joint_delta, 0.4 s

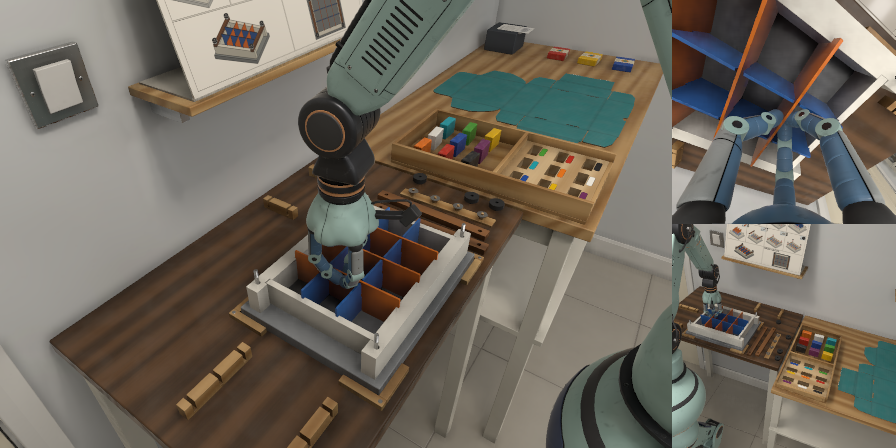R joints -5 18 121 -3 34 -82, 392 29 78, 0 -2 -100, 0 100 -2, 0, tips 0 -9 146, 6 4 146, -5 4 146. Torso joints 279. Base. Camera 115 436 554, 46 -65 -61, -82 -57 -2

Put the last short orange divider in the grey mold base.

R500501500500499500515t500491500i507504501m493504500 B500500500
